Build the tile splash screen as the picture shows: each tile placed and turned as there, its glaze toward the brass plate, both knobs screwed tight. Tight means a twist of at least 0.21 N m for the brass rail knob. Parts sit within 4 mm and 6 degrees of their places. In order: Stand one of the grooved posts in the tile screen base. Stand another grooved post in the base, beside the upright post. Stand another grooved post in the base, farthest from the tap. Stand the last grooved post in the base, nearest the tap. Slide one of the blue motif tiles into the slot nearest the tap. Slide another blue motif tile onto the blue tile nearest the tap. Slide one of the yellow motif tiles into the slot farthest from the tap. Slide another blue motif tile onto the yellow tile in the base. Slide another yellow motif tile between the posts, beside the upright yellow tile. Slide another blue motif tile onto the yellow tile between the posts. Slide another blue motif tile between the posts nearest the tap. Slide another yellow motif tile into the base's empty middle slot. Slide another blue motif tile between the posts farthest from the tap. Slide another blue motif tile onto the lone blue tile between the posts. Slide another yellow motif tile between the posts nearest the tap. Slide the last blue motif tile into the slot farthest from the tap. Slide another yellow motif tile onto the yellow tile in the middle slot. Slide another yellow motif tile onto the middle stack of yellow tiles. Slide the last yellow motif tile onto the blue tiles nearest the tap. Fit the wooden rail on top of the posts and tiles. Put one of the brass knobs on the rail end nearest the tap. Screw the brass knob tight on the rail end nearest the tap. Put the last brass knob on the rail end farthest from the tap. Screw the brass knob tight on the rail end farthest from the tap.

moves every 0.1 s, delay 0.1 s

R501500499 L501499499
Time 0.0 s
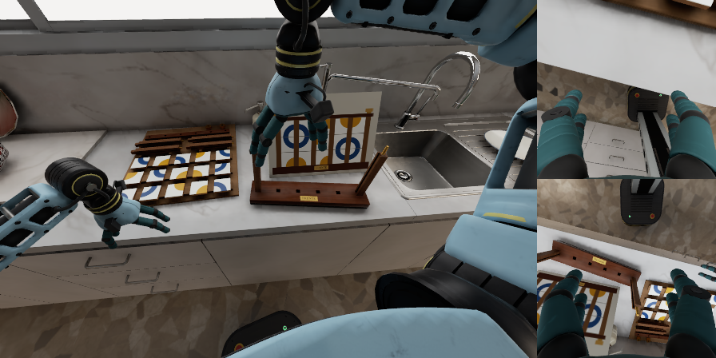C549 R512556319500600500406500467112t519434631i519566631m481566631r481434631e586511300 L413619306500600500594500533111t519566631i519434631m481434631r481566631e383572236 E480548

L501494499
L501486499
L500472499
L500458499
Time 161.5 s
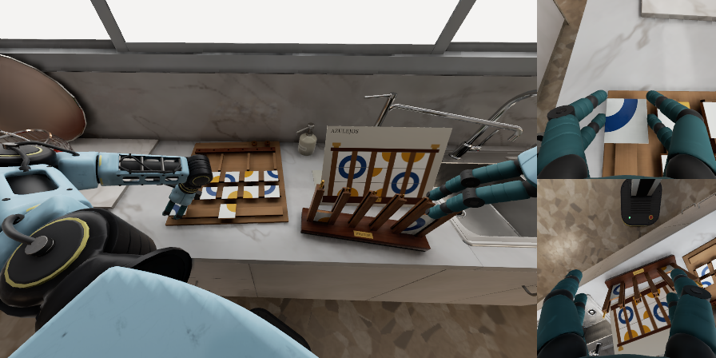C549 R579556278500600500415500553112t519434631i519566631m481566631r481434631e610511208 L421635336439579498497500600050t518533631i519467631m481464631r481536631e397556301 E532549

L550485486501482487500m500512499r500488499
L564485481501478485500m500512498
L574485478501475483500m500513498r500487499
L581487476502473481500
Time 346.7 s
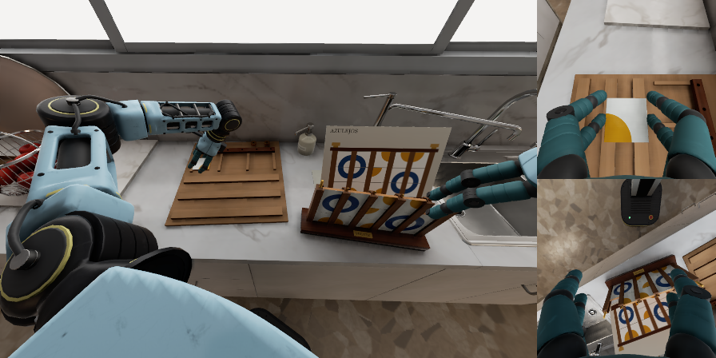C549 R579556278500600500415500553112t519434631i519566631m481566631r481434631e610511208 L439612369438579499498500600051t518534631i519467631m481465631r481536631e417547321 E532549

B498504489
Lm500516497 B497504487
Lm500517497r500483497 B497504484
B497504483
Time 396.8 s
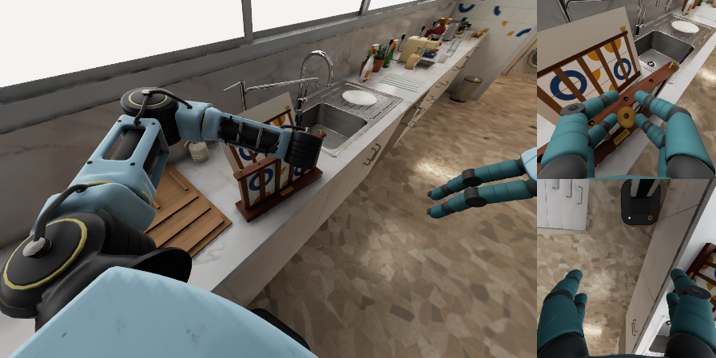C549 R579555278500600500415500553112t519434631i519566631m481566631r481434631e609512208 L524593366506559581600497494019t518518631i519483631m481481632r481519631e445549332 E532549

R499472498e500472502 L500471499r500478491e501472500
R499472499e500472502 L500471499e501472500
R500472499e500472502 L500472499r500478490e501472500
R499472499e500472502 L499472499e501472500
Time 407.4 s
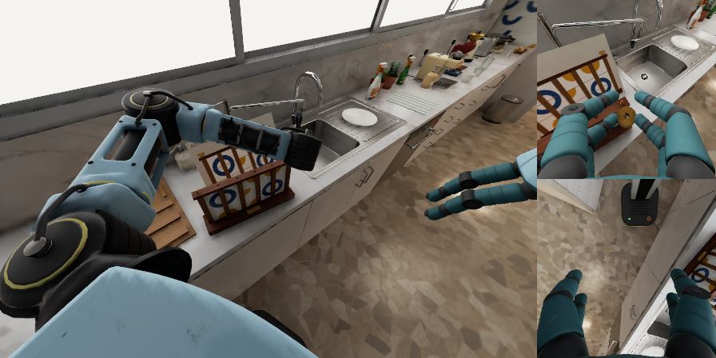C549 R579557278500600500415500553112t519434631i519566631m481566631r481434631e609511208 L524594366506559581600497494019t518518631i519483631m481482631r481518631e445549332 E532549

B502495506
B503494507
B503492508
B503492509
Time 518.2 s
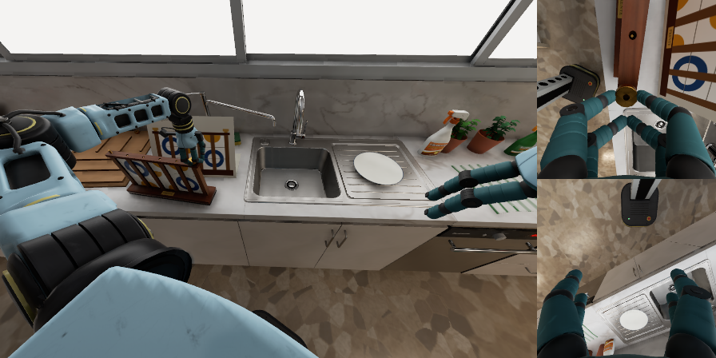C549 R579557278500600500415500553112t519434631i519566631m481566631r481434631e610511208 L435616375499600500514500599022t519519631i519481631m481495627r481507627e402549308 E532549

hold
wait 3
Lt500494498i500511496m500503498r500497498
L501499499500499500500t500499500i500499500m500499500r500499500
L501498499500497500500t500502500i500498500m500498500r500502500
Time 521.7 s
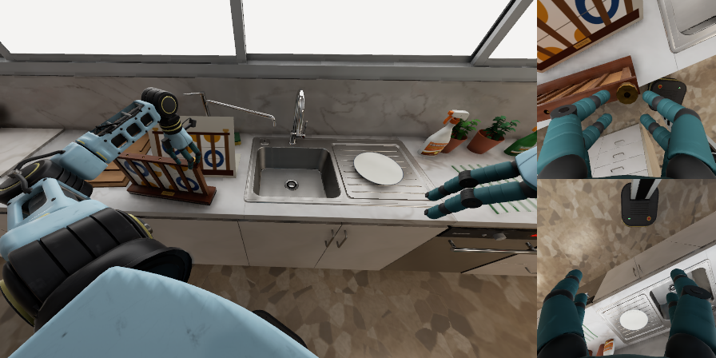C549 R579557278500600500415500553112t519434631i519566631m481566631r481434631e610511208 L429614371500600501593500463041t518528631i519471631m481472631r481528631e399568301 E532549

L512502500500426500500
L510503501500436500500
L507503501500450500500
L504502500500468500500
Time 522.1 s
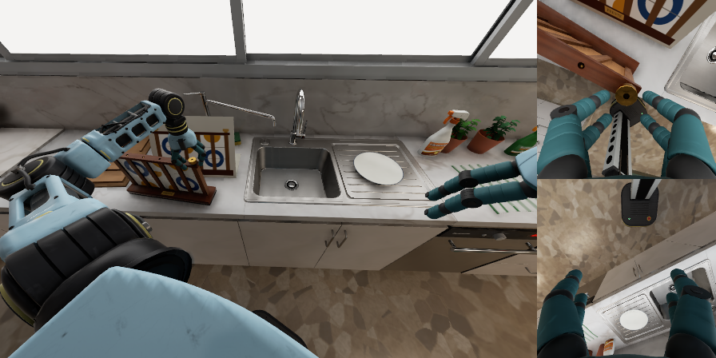C549 R579557278500600500415500553112t519434631i519566631m481566631r481434631e610511208 L433615372499600500591500541041t518528631i519471631m481472631r481528631e400567303 E532549

hold
hold
hold
hold
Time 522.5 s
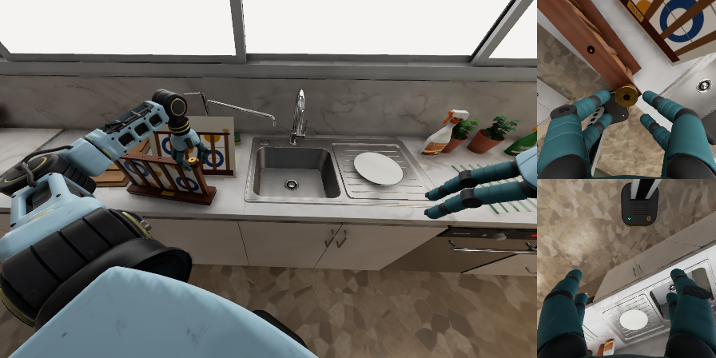C549 R579557278500600500415500553112t519434631i519566631m481566631r481434631e610511208 L434616372499600500576501565041t518528631i519471631m481472631r481528631e400566303 E532549

hold
Lt500489500i500512500m500512500r500489500
L501499498500502500500
L500499498500503500500t500492500i500509500m500508500r500493500
L500499498500507500500t500498499i500504498m500505498r500496499
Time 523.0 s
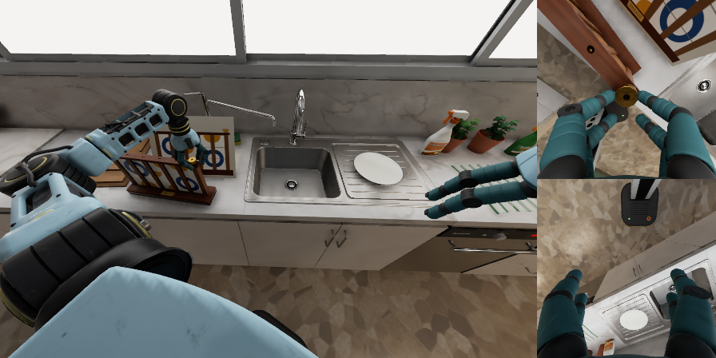C549 R579557278500600500415500553112t519434631i519566631m481566631r481434631e610511208 L434616372499600500577501564025t518520631i519479631m481481631r481519631e400566303 E532549

L498499497500515500500t500494498i500511496m500510496r500491497
L496499496501527500500t500489496i500519493m500516493r500484494
L493499495501545500500i500518493r500486494
L491499495500561500500t500487496i500520493m500511496r500488496e496502493
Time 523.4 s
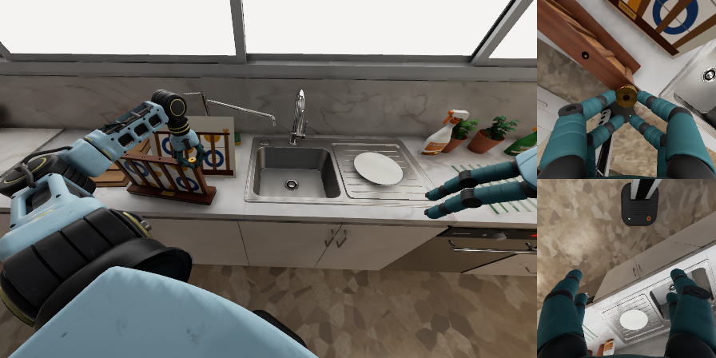C549 R579557278500600500415500553112t519434631i519566631m481566631r481434631e610511208 L433616372499600500584500554023t518519631i519480631m481489628r481512628e400567303 E532549

L489499496500572500500t500486496e496498495
L488499499500577500500r500494498
L488499502500579500500r500494497
L488499504500579500500
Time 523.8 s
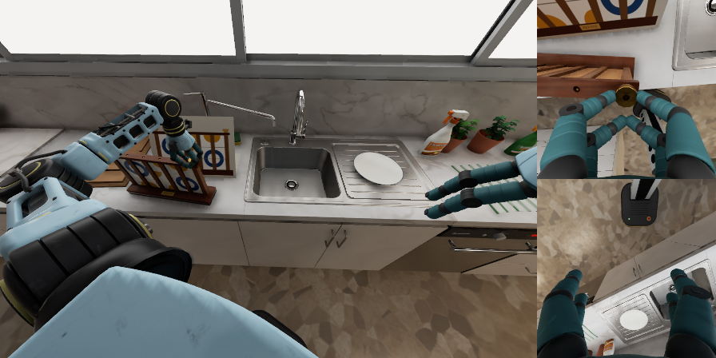C549 R579557278500600500415500553112t519434631i519566631m481566631r481434631e609511208 L430616371500600500597500476022t518519631i519480631m481494627r481506627e399567301 E532549

L490499506500579500500
L492499508500579500500
L494499510501580500500e502478510
L497499511501580500500e503469512
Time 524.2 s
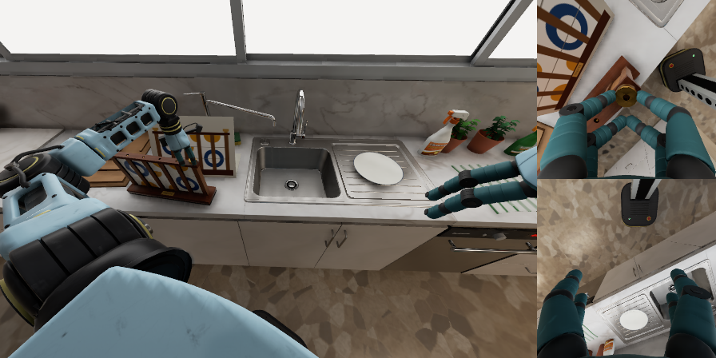C549 R579557278500600500415500553112t519434631i519566631m481566631r481434631e610511208 L427616374501600500544499410022t518519631i519480631m481494627r481506627e399565302 E532549

L500499511501580500500
L502499511501579501500
L505499510501579500500
L507499509501579500500
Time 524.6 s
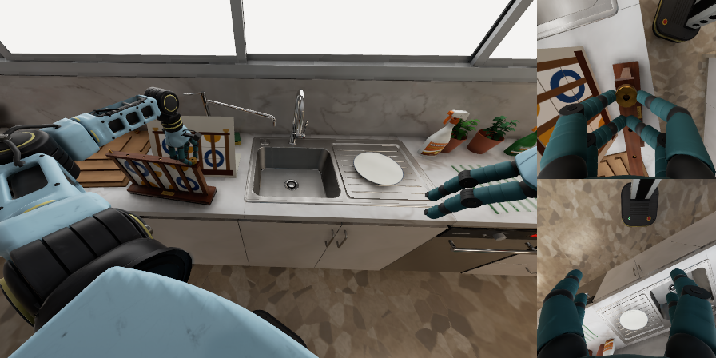C549 R579557278500600500415500553112t519434631i519566631m481566631r481434631e610511209 L427616377501600499470500405022t518519631i519481631m481494627r481506627e400555306 E532549

L510499507500580500500
L512499505500580500500
L513499503500580500500
L513499500501579500500
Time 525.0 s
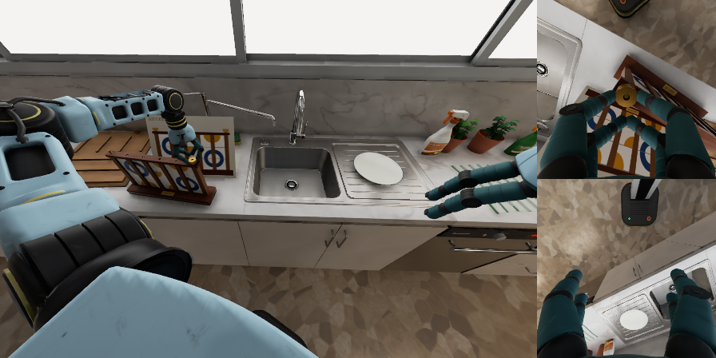C549 R579557278500600500415500553112t519434631i519566631m481566631r481434631e610511208 L429616380500600499404500471022t518519631i519481631m481494627r481506627e404544310 E532549

L513499497501579500500
L513499494501579500500
L511499492500580500500
L510499490500580500500
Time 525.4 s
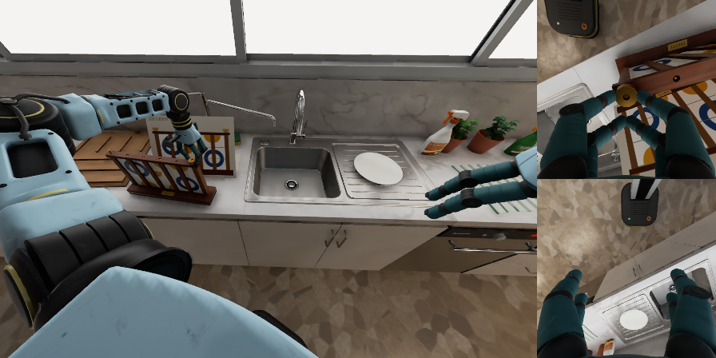C549 R579557278500600500415500553112t519434631i519566631m481566631r481434631e610511208 L433616380500600500416500554022t518519631i519480631m481494627r481506627e405543311 E532549

L507499488500579500500
L505499487500577500500
L503499488500566500500
L501499490500552500500
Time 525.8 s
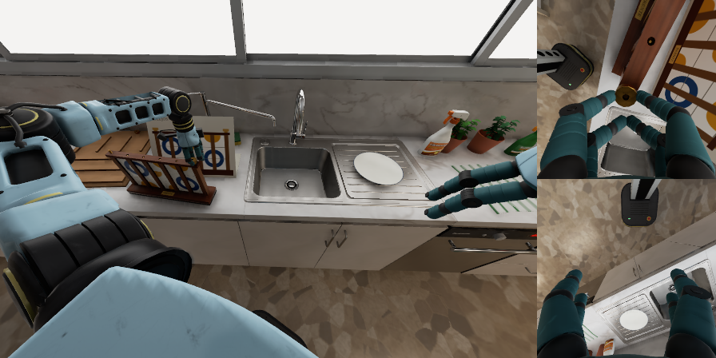C549 R579557278500600500415500553112t519434631i519566631m481566631r481434631e610511208 L435616376500600500486500599022t518518631i519480631m481494627r481506627e403546309 E532549

L501499493500533500500
hold
hold
Lt500488496m500505498r500495498
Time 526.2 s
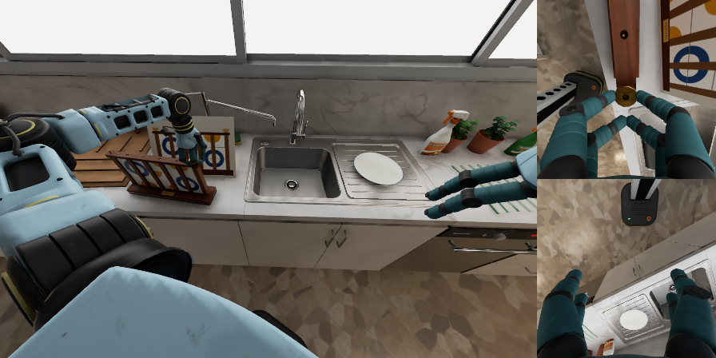C549 R579557278500600500415500553112t519434631i519566631m481566631r481434631e610511208 L436616375500600500522500598022t518518631i519480631m481494627r481506627e402550307 E532549

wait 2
Lt500494498i500510497m500503499r500497499
L501499498500498500500t499500500i500499500m500500499r500500499
L501499498500497500500t500502500i500498500m500498500r500502500
L500498498500495500500t500504500i500496500m500496500r500504500
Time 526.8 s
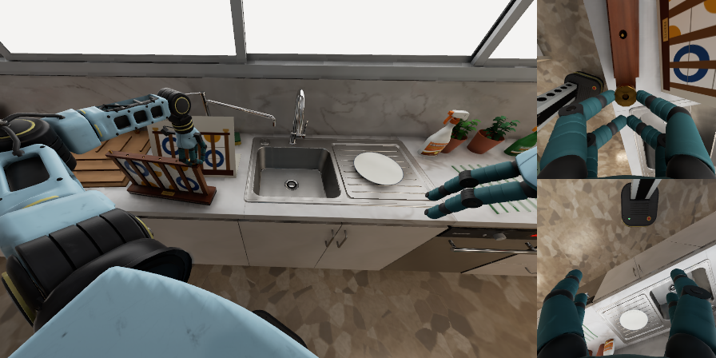C549 R579557278500600500415500553112t519434631i519566631m481566631r481434631e610511208 L436616375500600500523500597024t518519631i519478631m481493627r481507627e402550307 E532549

L500497499500489500500t500510500i500491500m500485502r500514502
L500495501501481500500i500490500m500483503r500516503
L500494503501469500500t500506500i500496500m500484503r500515503
L499495505501457500500t500501500m500490502r500510502
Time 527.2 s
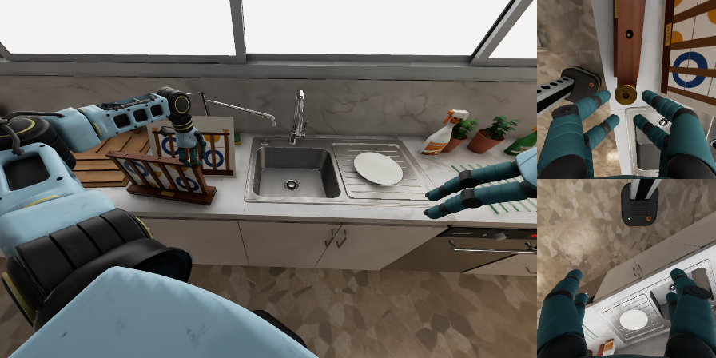C549 R579557278500600500415500553112t519434631i519566631m481566631r481434631e610511208 L436616375499600500510500600042t518528631i519470631m481480629r481520629e401549307 E532549

L498496507500444499500r500506501
L496498508500434499500m500497501
L495498508501428500500m500498501
L493498507500425500500
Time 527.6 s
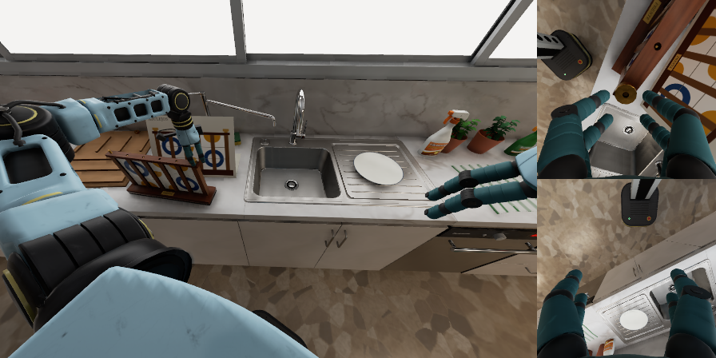C549 R579557278500600500415500553112t519434631i519566631m481566631r481434631e610511208 L435615378500600500451500587041t518528631i519471632m481473631r481527631e403545309 E532549

L491498505500424500500m500499500r500501500
L489498503500424500500e502499502
L488499500500424500500
L488499498500425500500
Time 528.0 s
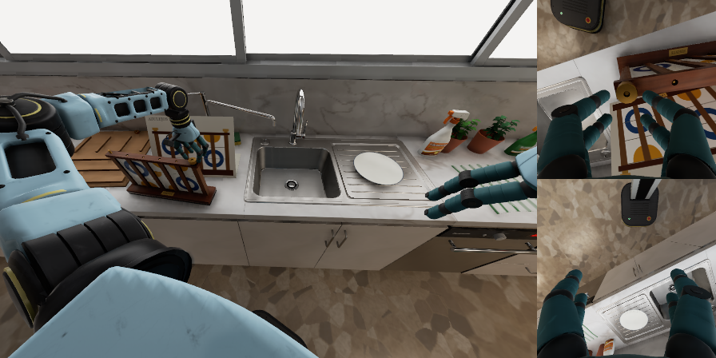C549 R579557278500600500415500553112t519434631i519566631m481566631r481434631e610511208 L432615380500600500403500523041t518528631i519471632m481472631r481528631e405542310 E532549

L488499495500425500500
L489499493500425500500
L490499491500424500500
L492499489500424500500
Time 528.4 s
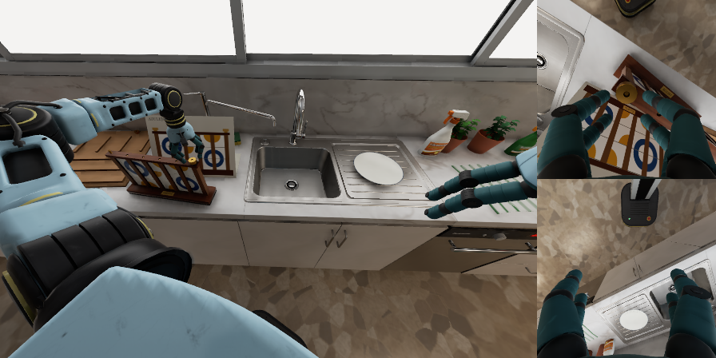C549 R579557278500600500415500553112t519434631i519566631m481566631r481434631e610511208 L428615379500600499417500445041t518528631i519471632m481472631r481528631e403545309 E532549

L494499487500424500500
L497499486500424500500e492540488
L499500485500424500500
L501500485500424501500
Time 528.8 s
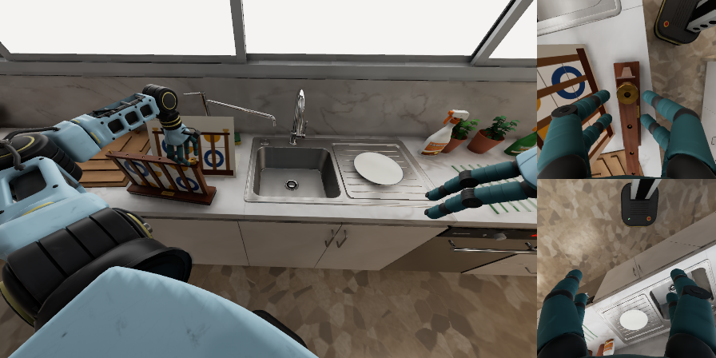C549 R579557278500600500415500553112t519434631i519566631m481566631r481434631e610511208 L426615377501600500474500403041t518528631i519471632m481472631r481528631e400556305 E532549

L503500486500424501500
L505499487500424500500
L508499489500424500500e500512496
L509499491500424500500e500506498
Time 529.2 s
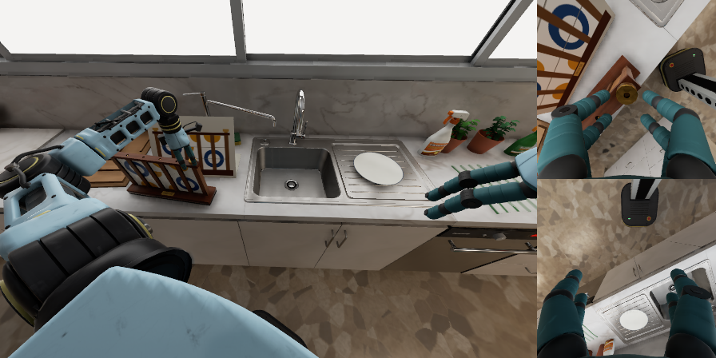C549 R579557278500600500415500553112t519434631i519566631m481566631r481434631e610511208 L427615373500600500563500422041t518528631i519471632m481472631r481528631e399565302 E532549

L511499493500424500500
L511500495500424500500
L512501497500424499500
L512503499500426499500
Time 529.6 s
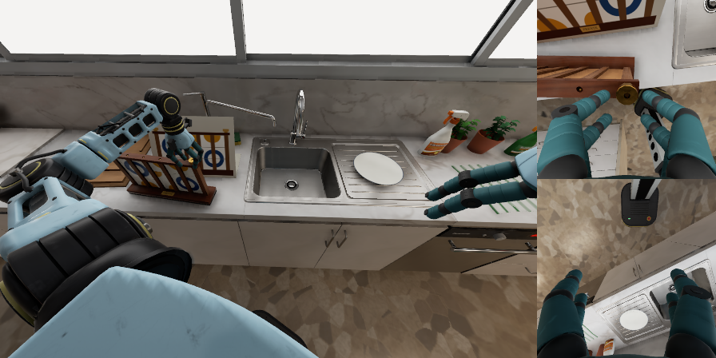C549 R579557278500600500415500553112t519434631i519566631m481566631r481434631e610511208 L431615371500600500600500493041t518528631i519471632m481472631r481528631e399567301 E532549

L510503501500436499500e503497506
L508503502500449500500
L505502501500468500500
hold
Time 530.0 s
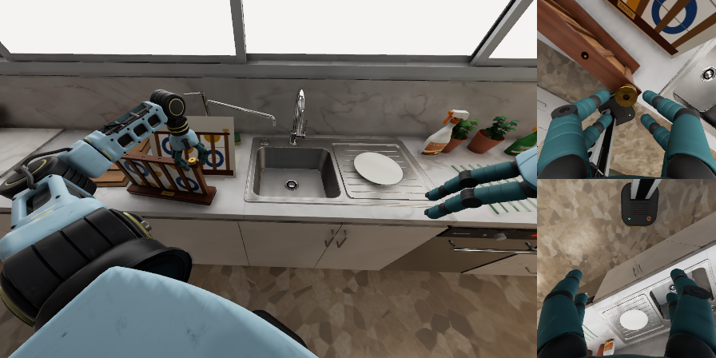C549 R579557278500600500415500553112t519434631i519566631m481566631r481434631e610511208 L434616372500600500582500558041t518528631i519471632m481472631r481528631e400567303 E532549

hold
hold
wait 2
L500499497t500488500i500513500m500512500r500489500
L500499497500501500500
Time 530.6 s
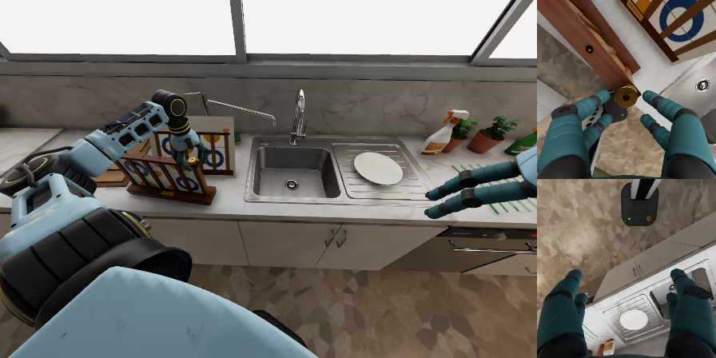C549 R579556278500600500415500553112t519434631i519566631m481566631r481434631e610511208 L434616372501600500576500565041t518528631i519471632m481472631r481528631e400567303 E532549

L499499497500503500500t500488499i500513499m500512500r500489500
L499499497500506500500t500500499i500501499m500505500r500495500
L497499496500515500500t500500499m500504500r500496500
L496499495500526500500t500494499i500508498m500504499r500497499
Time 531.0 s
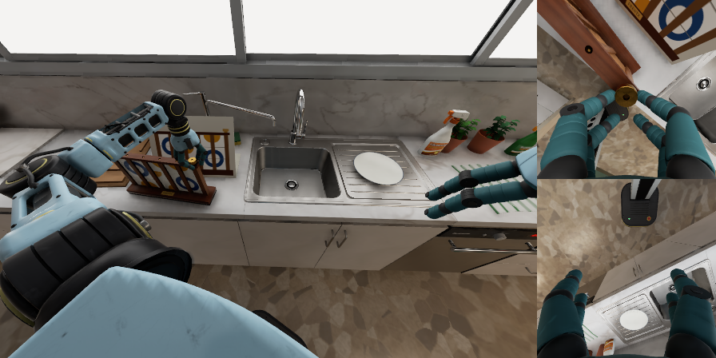C549 R579557278500600500415500553112t519434631i519566631m481566631r481434631e609511208 L434616372501600500577500564025t518520632i519479632m481483631r481518631e400567303 E532549

L493499495501543500500t500488497i500516495m500511496r500490496
L491499495501556500500t500484495i500522492m500517492r500484493
L490499496500565500500t500484494i500522492r500485493
L489499498500569501500r500491496e497493498
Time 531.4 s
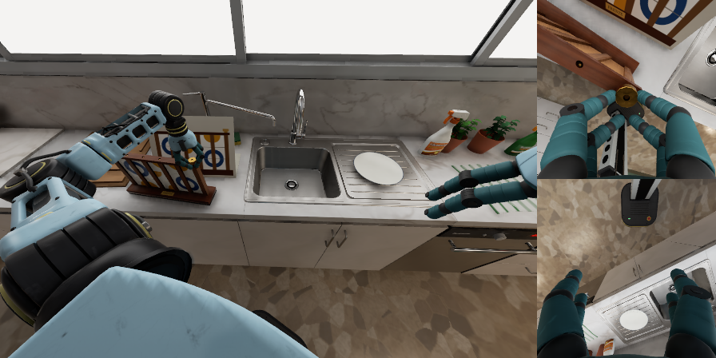C549 R579557278500600500415500553112t519434631i519566631m481566631r481434631e609511208 L432616371501600500596499529022t519519631i519481631m481493628r481509628e399569301 E532549

L489499500500571501500m500507497
L489499502500571500500t500485495
L490499504500572500500
L491499506500571500500
